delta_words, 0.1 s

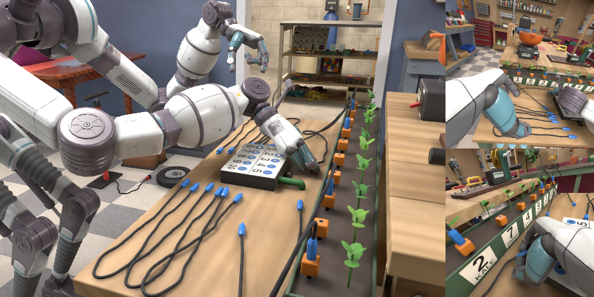R 233 410 902, 65 76 -2, -3 0 -100, 6, tips 25 38 133, 27 74 136, 9 54 93. L 80 215 1253, -7 77 -64, -99 0 10, 50, tips 21 -10 153, 22 -106 154, 9 -55 93. Base. Camera 409, 0 37 93, 100 0 0

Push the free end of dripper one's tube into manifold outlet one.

R down 2 near 1 tipaway 0 close 6t499505498i500495497m500499497 L right 0 open 1i500500500m500500500
